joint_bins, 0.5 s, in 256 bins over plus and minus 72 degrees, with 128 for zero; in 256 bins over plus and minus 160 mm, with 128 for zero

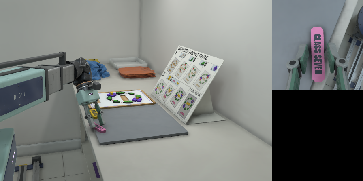R joints -60 86 86 87 -28 -105 124, 413 432 36, 22 -51 -83, -91 -40 0, 32. Torso joints 564. Base. Camera 252 -558 476, 29 91 -30, 95 -30 2

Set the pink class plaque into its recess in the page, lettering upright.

128 128 128 128 128 128 128 50 128 128 128 128
